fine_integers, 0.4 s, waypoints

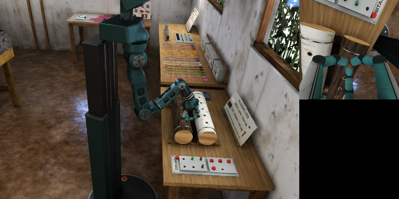R 360 178 178, 0 0 -100, -99 -13 0, 7, tips 0 -11 135, 11 6 135, -10 6 136. Base. Camera 533 -1090 1063, -27 81 -51, 94 35 5
35987,17761,17770,23587,-20737,94,716,0,-1137,13516,1078,622,13519,-1024,591,13568,0,0,0

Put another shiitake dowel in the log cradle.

29916,31335,17683,27250,-15732,-22,0,0,-675,13166,368,174,12965,-261,113,13027,-3,0,2
